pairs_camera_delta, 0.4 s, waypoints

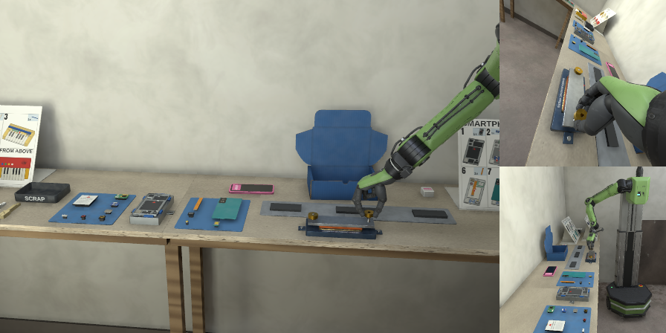R 343 131 1450, 0 94 33, -89 -15 42, 20, tips 15 27 124, 24 61 126, 6 63 125, -10 43 56. Base. Camera 675, 0 -94 -34

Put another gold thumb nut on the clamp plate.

position x=+0 y=+2 z=+0 grip=-15 thumb thumb_x=+1 thumb_y=+22 thumb_z=-7 index index_x=-2 index_y=-11 index_z=-3 middle middle_x=-1 middle_y=-10 middle_z=-4 ring ring_x=+0 ring_y=+0 ring_z=+0 | base forward=+0 left=+0 turn_left=+0.0
